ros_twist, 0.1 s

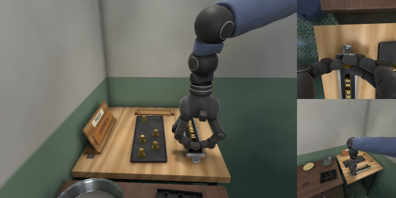R 743 -184 32, 0 0 -100, 89 46 0, 5, tips 0 -19 158, 15 -1 154, -15 19 162. Base. Camera 529 341 406, 56 -75 -36, -80 -60 -1

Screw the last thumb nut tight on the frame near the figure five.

twist: {linear: {x: -0.017, y: 0.012, z: 0.013}, angular: {x: 0.00, y: 0.00, z: 0.00}}
gripper: {position: 0.000}
thumb: {thumb_x: 0.000, thumb_y: 0.000, thumb_z: 0.000}
index: {index_x: 0.000, index_y: 0.000, index_z: 0.000}
middle: {middle_x: 0.000, middle_y: 0.000, middle_z: 0.000}
cmd_vel: {linear: {x: 0.000, y: 0.000}, angular: {z: 0.00}}
